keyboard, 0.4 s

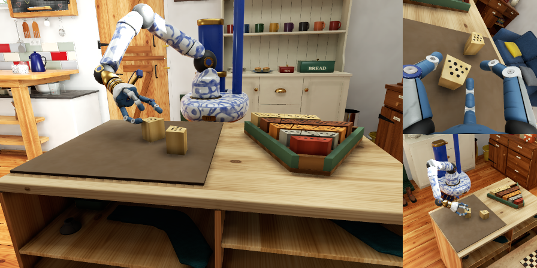R -192 186 812, 66 45 -60, -67 -1 -74, 63, tips 0 -64 146, 26 15 146, -21 13 147. Base. Camera 285, -1 30 95, 100 2 0

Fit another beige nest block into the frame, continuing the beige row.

> d14 r23 s5 k2 q11 j21
